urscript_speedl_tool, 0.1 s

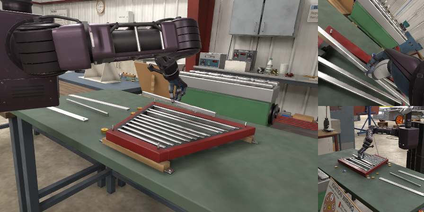R 81 222 908, 0 100 0, 68 0 73, 7, tips 13 31 105, 20 51 105, 5 51 106, -8 35 47, -18 35 43. Base. Camera 335, 2 27 96, 100 -7 0

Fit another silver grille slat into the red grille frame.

speedl(in_tool([-0.173, 0.076, 0.024, -0.02, 0.01, -0.33]), a=5)
rq_move(255)
set_thumb([0.000, 0.000, 0.000])
set_index([0.000, 0.000, 0.000])
set_middle([0.000, 0.000, 0.000])
set_ring([0.000, 0.000, 0.000])
set_little([0.000, 0.000, 0.000])
set_base([0.000, 0.000, 0.00])
